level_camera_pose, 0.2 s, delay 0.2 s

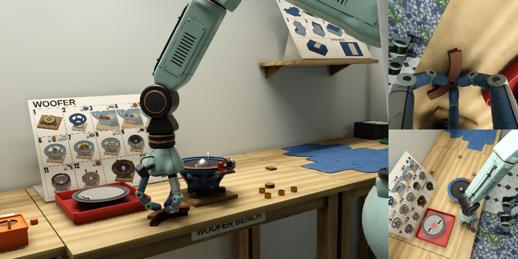R -76 304 867, 0 100 0, -57 0 82, 17, tips 0 -19 132, 13 8 132, -13 9 132. Base. Camera 321, 0 14 99, 100 3 0
R481576467500600500443500582017t500500500i500500500m500500500 B500500500

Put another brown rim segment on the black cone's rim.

R482557468500600500452500588002t500503498i499496499m502497498
